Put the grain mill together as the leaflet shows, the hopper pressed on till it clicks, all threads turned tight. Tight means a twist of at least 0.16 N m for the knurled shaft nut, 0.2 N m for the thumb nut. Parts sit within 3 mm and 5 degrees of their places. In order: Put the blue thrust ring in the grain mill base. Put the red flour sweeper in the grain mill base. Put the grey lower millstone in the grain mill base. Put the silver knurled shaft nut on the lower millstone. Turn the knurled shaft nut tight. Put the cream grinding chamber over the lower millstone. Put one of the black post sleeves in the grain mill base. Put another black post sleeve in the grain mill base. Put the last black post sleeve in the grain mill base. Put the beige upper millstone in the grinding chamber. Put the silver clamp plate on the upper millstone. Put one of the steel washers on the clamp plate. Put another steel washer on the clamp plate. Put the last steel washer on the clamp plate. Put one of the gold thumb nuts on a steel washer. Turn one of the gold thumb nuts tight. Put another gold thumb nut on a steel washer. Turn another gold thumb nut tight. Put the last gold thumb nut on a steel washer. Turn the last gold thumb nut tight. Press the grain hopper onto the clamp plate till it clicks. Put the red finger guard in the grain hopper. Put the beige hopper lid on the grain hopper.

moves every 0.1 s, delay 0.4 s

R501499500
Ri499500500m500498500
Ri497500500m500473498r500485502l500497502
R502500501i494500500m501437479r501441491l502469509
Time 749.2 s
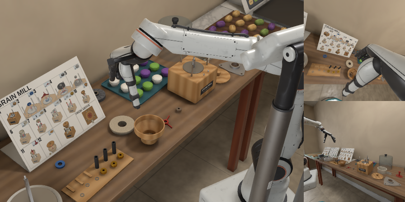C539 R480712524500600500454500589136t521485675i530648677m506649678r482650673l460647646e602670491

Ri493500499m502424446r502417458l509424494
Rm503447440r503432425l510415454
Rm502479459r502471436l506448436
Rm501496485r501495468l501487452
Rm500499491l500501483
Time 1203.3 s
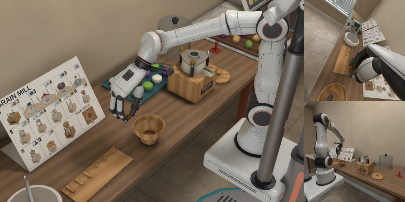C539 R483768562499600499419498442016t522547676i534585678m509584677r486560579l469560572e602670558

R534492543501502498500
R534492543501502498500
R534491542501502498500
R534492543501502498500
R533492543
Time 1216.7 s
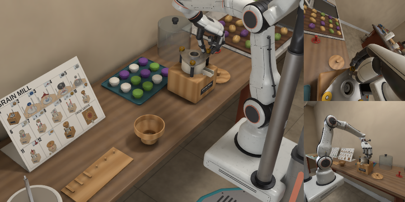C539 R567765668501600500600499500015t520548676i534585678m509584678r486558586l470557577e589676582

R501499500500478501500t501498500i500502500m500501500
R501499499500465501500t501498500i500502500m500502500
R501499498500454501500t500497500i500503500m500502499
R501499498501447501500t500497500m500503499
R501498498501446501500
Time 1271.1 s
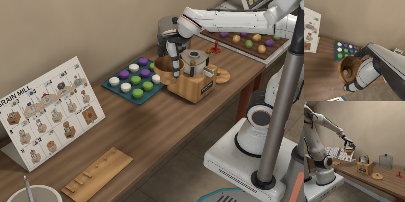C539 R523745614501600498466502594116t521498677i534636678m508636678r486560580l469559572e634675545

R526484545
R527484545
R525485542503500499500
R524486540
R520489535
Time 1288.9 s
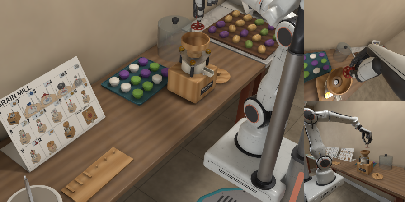C539 R552722665497600506502494600006t521552676i533581678m508579677r486561580l469560572e616671542

hold
hold
hold
hold
R500500500
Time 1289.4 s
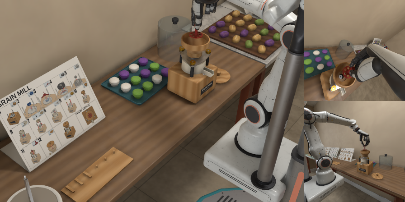C539 R551729661498600505502496600006t521552676i533581678m508579677r486561580l469560572e617672541

R501501501
hold
hold
hold
hold
Rt503514495i498488495
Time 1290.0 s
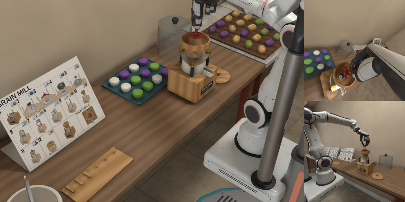C539 R551730662498600504502496600006t521552676i533581678m508579677r486561580l469560572e617672541

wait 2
R500506499502500500500
R500512498503500500500
R500515498
R500513500
R500512500
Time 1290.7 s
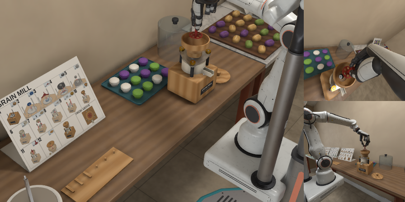C539 R551730662498600505502495600006t521552676i534580678m508578677r486561580l469560572e617672541

R501512500
R501512500
R500512500
R500512500
R500512500
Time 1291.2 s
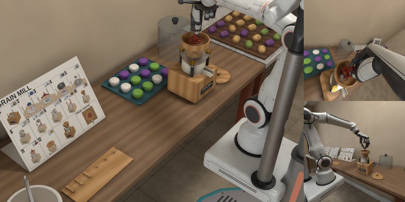C539 R551737661498600507502493600006t521552676i534580678m508578677r486561580l469560572e618672540

R501512500
R501512500t503515496m500497499
R501512500
R501512500
R500511500
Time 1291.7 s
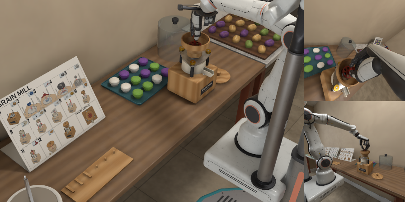C539 R551744661498600507502493600006t521552676i534580678m508578677r486561580l469560572e618672541

R500510500
R500512501
R499512501
hold
R499505502t506517494i498495498
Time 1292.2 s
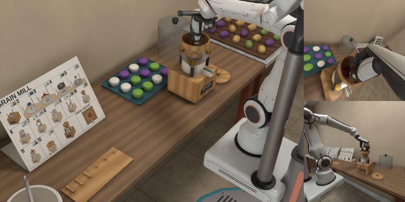C539 R552749661497600507502493600006t520551676i534579677m508578677r486561580l469560572e618672541

Rt504516495i499495499m500493497
Rt502509498i499497500
Rt501507498i499497499m500495498
Rt500503499i500499499m500499499
Rt500500499i500501499m500501500
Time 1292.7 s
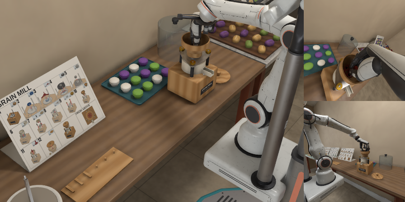C539 R551753661498600507502493600000t522556675i532573675m508579677r486561580l469560572e617672542

Rt500499500i500502500m500502500
R500500500t500498500i500503500m500502500
Rt500498500i500503500m500502500
Rt500494500i500507501m500506500r500499502l500499502
Rt500493501i501509502m500506500r500498506l500500504
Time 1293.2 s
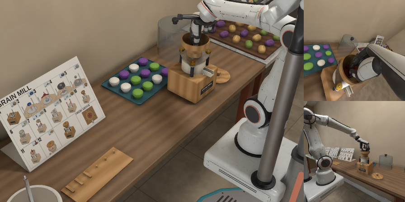C539 R551752661498600507502493600001t522554675i532574675m508580678r486561580l469560572e617672541

Rt500494501i501508502r500498505l500498505
Ri501505502r500498509l501497508
R500498500i500503501
R500494500r500499506l501498504
R500488500i500501500r500500503l501500502
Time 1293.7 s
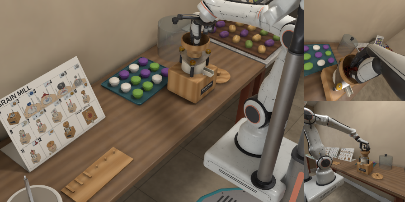C539 R551753661498600507502493600017t522547676i533584677m508587678r486559584l469559575e617672542

R500482500r500500502l501500502
R500479500
R500480500
R500484500
R500491500
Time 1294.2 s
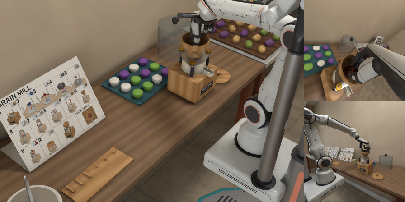C539 R551749661498600507502493600021t522545676i533588678m508588678r486557593l470556583e618672541

hold
hold
R501500500
R501498500t499496500i500503500m500503500
R501487501t499491500i500508500m500508500
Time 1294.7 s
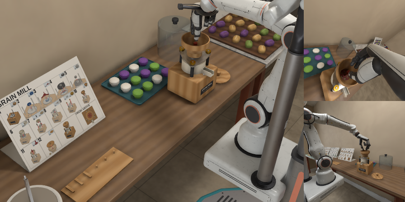C539 R551741661498600507502493600021t522545676i533588678m508588678r486557593l470556584e618672540

R502476504t500492500
R504475509
R507482513500498500500
R509489517499494500500
R510494521498490499500
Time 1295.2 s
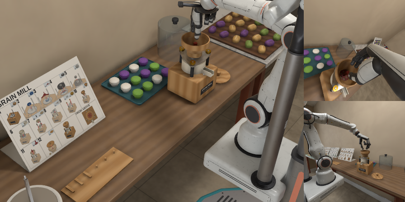C539 R552736662497600507502493600035t521538676i533595678m509594678r486557593l470556584e618672540

R514501531498486499500
R519507538498485499500
R522513538498486500500
R521518532499487500500
R520524523500489500500
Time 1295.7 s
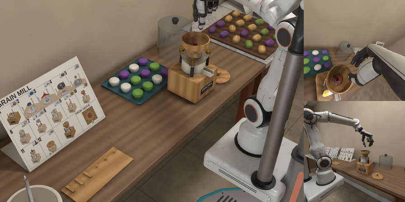C539 R556731673498600503487496599038t522537676i533596678m509596678r486557593l470556584e612671545

R520531516500490500500
R520539508501491500500
R520544502501491500500
R520547498501492500500
R521549498501492500500
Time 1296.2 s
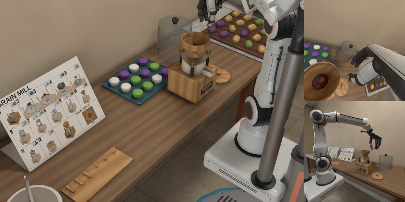C539 R567742688499600499463501593038t521537676i533596678m509596678r486557593l470556584e606670559

R521551498501491499500
R520549498501491499500
R519549498500491499500
R517546499500491500500
R514545499501494500500
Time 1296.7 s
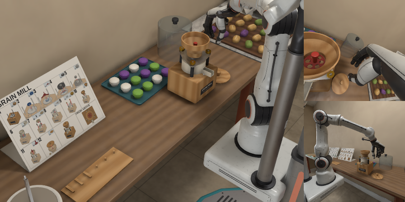C539 R578768688499600499448500585038t521537676i533596678m509596678r486557593l470556584e606670565

R509541498
R504533498
R502524499
R501513499
hold
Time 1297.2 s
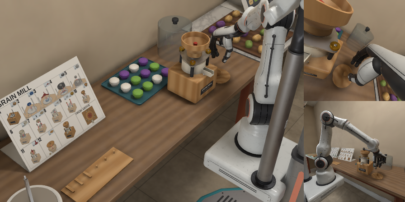C539 R586793688499600500437500578038t521537676i533596678m509596678r486557593l470556584e607673579

hold
hold
hold
hold
hold
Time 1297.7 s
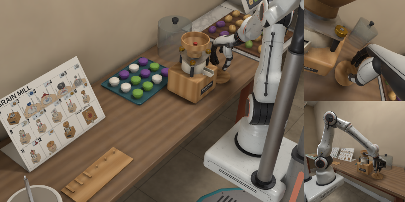C539 R587800688499600500438500578038t522537676i533596678m509596678r486557593l470556584e608674582

R499499499
hold
hold
R500499500
hold
hold
hold
R500499499
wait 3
R499508499
R499517500499499499500
R499520500
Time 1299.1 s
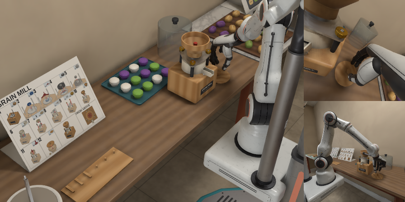C539 R586799688500600500438500578038t522537676i533596678m509596678r486557593l470556584e608674582

R500516500
R500514499
R500512499
R500508499
hold
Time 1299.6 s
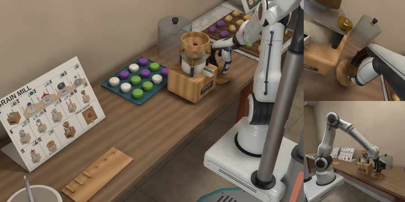C539 R586806688500600499437501578038t521537676i533596678m509596678r486557593l470556584e607675586

hold
Rt500502500i500497500m500498500
Rt500505500i500495500m500496500
Ri500495500m500496500
Rt500504500i500495500m500496500
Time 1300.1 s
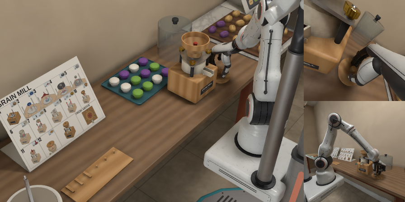C539 R586811688500600499437501578038t522537676i533596678m509596678r486557593l470556584e608676590

Rt500503500i500495500m500496500
Rt500503500i500495500m500496500
Rt500503500i500495500m500496500
Rt499503500i500499500m500496500
Rt499504500m500496500
